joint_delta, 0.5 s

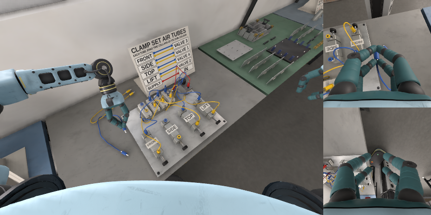R joints 103 75 -98 66 -83 101 -43, 444 -546 286, -8 12 -99, -83 -56 0, 25, tips 19 -20 131, 19 21 131, -19 20 131, -19 -21 131. L joints 87 51 -105 100 -57 88 156, 344 174 179, -60 -25 -76, -39 92 0, 0, tips 19 4 132, 19 -7 133, -19 -8 132, -19 7 132. Torso joints 809. Base. Head 2 57. Camera 123 1 655, 54 2 -84, 3 -100 0

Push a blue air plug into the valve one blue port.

R499501499501501498500499i500500500r500500500 L583426505544330469494500t500484491i500523486m500523488r500477487 T502 B500500500
